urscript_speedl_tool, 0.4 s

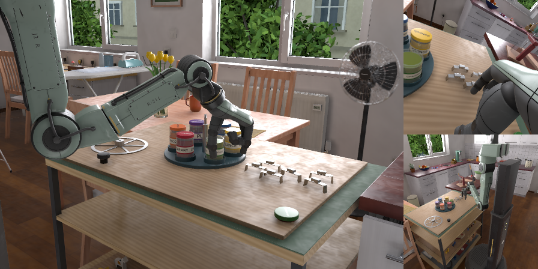R 79 341 1045, -4 99 10, 91 0 41, 48, tips 19 10 149, 20 102 150, 8 52 89, -13 48 80. Base. Camera 457, 0 27 96, 100 -1 0

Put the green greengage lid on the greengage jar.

speedl(in_tool([-0.231, 0.037, 0.017, -0.01, -0.10, 0.26]), a=5)
rq_move(149)
set_thumb([0.000, 0.000, 0.000])
set_index([0.000, 0.000, 0.000])
set_middle([0.000, 0.000, 0.000])
set_ring([0.000, 0.000, 0.000])
set_base([0.000, 0.000, 0.000])
